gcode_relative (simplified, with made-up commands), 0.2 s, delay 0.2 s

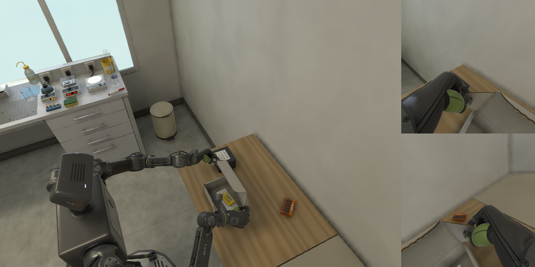R 635 -132 1028, 66 50 -57, 62 -78 2, 0, tips 14 44 123, 17 55 126, 6 45 63, -10 43 56, -22 42 51. L 640 153 1033, 64 -52 -57, -64 -77 -1, 0, tips 12 -44 123, 16 -55 126, 7 -45 63, -10 -42 56, -22 -42 51. Base. Camera 266 -598 2106, 25 66 -71, 91 -41 -5

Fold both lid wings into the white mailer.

T1 G91 G1 X-1.1 Y2.9 Z-1.0 A0.8 B0.0 C-3.8 S0.0
T2 G91 G1 X-1.5 Y-4.7 Z-1.1 A-0.5 B-0.3 C3.3 S0.0
